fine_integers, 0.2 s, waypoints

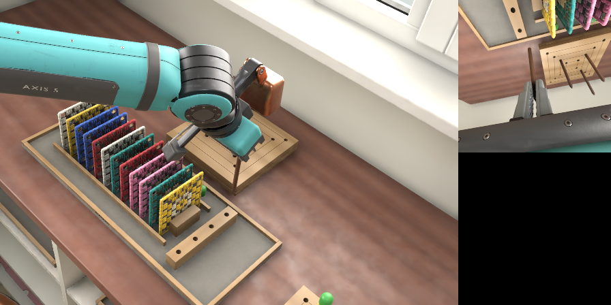R 546 -385 973, 50 -8 -87, 16 99 0, 6. Camera -34 -667 1593, 64 33 -70, 55 -83 11
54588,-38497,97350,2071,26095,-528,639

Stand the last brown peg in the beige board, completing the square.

60355,-36878,97281,2060,26100,-521,39
